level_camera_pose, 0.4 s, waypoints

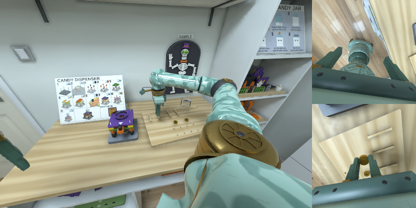R 11 370 503, 1 100 -1, -16 1 99, 24. L -279 193 54, 0 100 0, 51 0 86, 110. Base. Head -60 32. Camera 478, 0 53 85, 100 0 0
R503593376501600499484501599024 L430548263500600500551500586110 B500500500 E500500

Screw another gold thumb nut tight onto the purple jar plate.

R476586377500600499451501587016
